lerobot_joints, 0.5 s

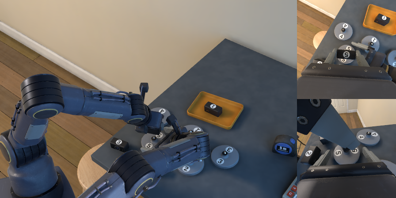R joints -28 83 -3 47 46 72 65, 462 258 892, -49 70 -52, 82 57 0, 104. L joints -60 49 -70 115 -3 29 65, 455 267 960, 25 44 -86, 87 -50 -1, 59. Torso joints 524. Camera 357 -824 2162, 7 71 -70, 97 -20 -11
{"right_j1.pos": -28.3, "right_j2.pos": 83.4, "right_j3.pos": -2.7, "right_j4.pos": 47.5, "right_j5.pos": 45.9, "right_j6.pos": 72.3, "right_j7.pos": 64.6, "right_grip.pos": 94, "left_j1.pos": -60.4, "left_j2.pos": 48.8, "left_j3.pos": -70.2, "left_j4.pos": 115.3, "left_j5.pos": -3.5, "left_j6.pos": 28.6, "left_j7.pos": 65.2, "left_grip.pos": 54, "t1.pos": 524.5}

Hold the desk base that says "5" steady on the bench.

{"right_j1.pos": -28.1, "right_j2.pos": 84.0, "right_j3.pos": -2.6, "right_j4.pos": 47.1, "right_j5.pos": 45.8, "right_j6.pos": 72.1, "right_j7.pos": 64.4, "right_grip.pos": 66, "left_j1.pos": -60.1, "left_j2.pos": 49.0, "left_j3.pos": -69.9, "left_j4.pos": 115.4, "left_j5.pos": -3.3, "left_j6.pos": 28.2, "left_j7.pos": 65.2, "left_grip.pos": 43, "t1.pos": 524.5}
